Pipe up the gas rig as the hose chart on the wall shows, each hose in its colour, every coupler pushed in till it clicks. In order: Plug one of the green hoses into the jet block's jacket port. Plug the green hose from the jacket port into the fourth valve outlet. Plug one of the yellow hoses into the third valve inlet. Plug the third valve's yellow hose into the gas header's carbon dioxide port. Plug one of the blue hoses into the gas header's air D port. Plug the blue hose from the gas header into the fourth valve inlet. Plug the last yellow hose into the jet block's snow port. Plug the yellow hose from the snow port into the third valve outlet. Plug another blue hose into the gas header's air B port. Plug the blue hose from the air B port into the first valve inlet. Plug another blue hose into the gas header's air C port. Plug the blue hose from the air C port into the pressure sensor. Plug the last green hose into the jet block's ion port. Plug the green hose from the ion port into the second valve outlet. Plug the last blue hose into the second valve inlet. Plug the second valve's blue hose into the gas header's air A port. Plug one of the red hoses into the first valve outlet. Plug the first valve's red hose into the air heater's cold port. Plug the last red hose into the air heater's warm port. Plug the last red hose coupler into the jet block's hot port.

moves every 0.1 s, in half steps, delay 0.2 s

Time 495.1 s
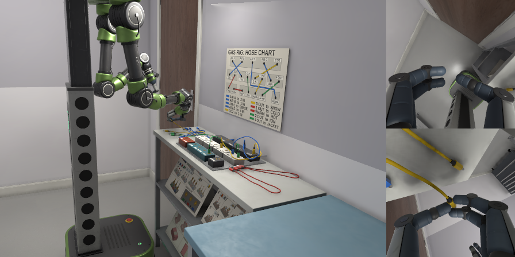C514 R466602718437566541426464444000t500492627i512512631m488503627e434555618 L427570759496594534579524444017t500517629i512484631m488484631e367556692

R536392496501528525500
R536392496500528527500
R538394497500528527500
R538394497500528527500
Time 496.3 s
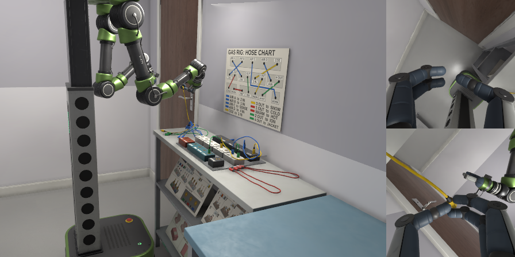C514 R485549717442537572431430480000t500492628i512512632m488500627e446552623 L427570759496594534579524444017t500517629i512484631m488484631e367556692

R538394497502528528500
R538392497502530528500t500515490i500479485m500493495
R536400496500528527500t500514491m500493495
R524426497502520519500
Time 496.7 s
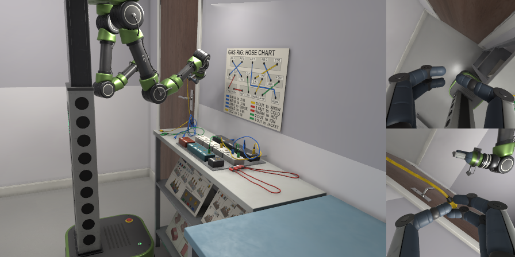C514 R491534717448529581439421489000t500493627i512512632m488499627e451550625 L427570759496594534579524444017t500517629i512484631m488484631e367556692

R511460497
hold
hold
R499498497500500500500
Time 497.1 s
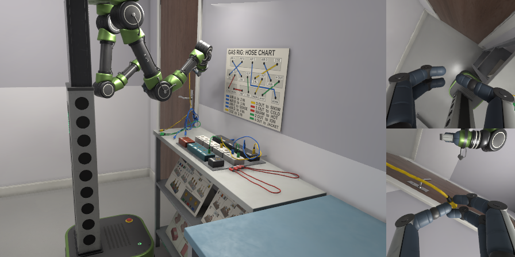C514 R496523717455524586447416495000t500493628i512512632m488499627e456547628 L427570759496594534579524444017t500517629i512484631m488484631e367556692

hold
hold
hold
Rt500514492i500478484
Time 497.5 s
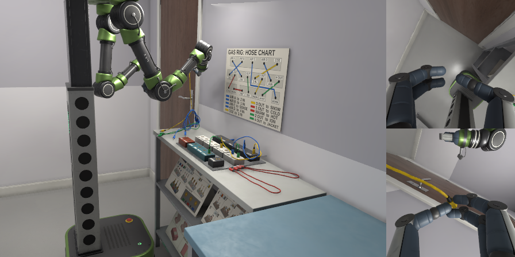C514 R496523717455523586447416495000t500493628i512512632m488499627e456547628 L427570759496594534579524444017t500517629i512484631m488484631e367556692

hold
hold
hold
hold
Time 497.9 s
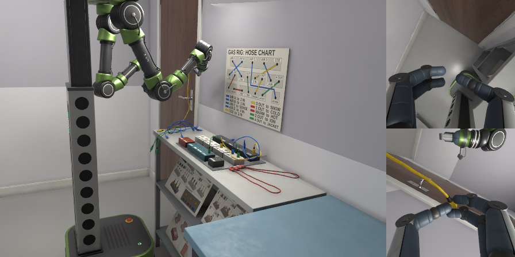C514 R496523717455523586447416495000t500493628i512512632m488499627e456547628 L427570759496594534579524444017t500517629i512484631m488484631e367556692

hold
Ri500478483m500493495
hold
hold
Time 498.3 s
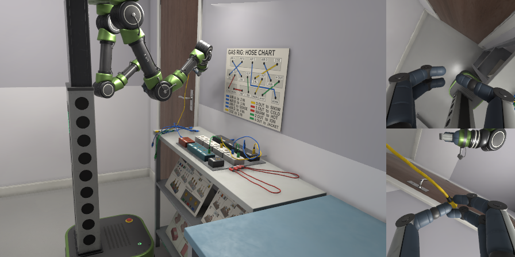C514 R496523717455523586447416495000t500493628i512512632m488499627e456547628 L427570759496594534579524444017t500517629i512484631m488484631e367556692

hold
hold
Rt500513493i500477482
hold
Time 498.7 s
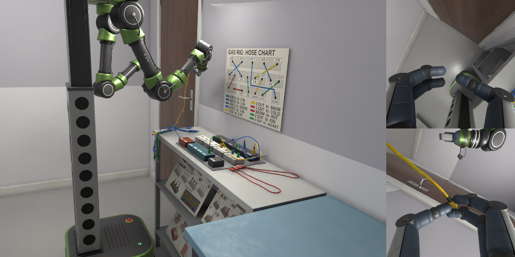C514 R496523717455523586447416495000t500493628i512512632m488499627e456547628 L427570759496594534579524444017t500517629i512484631m488484631e367556692

hold
hold
hold
hold
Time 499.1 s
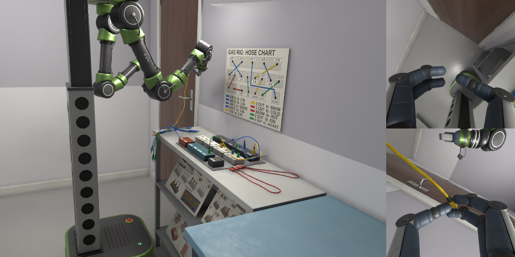C514 R496523717455523586447416495000t500493628i512512632m488499627e456547628 L427570759496594534579524444017t500517629i512484631m488484631e367556692

hold
hold
hold
Ri500477480m500492494
